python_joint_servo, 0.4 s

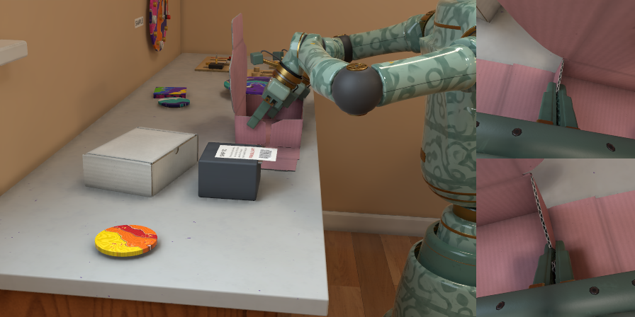R joints 82 36 -78 119 78 -112 115, 547 -130 876, 56 -2 -83, -3 -100 1, 3. L joints 92 31 -81 109 84 -107 109, 584 107 911, 55 0 -84, -1 -100 0, 2. Torso joints 231. Base. Camera 490 1474 1285, 9 -94 -32, -99 -10 3
right.servo_j([1.427, 0.632, -1.354, 2.073, 1.363, -1.957, 2.005])
right.gripper.move(0.003)
left.servo_j([1.599, 0.546, -1.410, 1.907, 1.464, -1.861, 1.900])
left.gripper.move(0.002)
torso.move(0.231)
base.move(0.000, 0.000, 0.000)

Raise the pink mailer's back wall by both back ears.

right.servo_j([1.421, 0.637, -1.355, 2.079, 1.346, -1.945, 1.994])
right.gripper.move(0.005)
left.servo_j([1.604, 0.546, -1.409, 1.907, 1.474, -1.865, 1.900])
left.gripper.move(0.026)
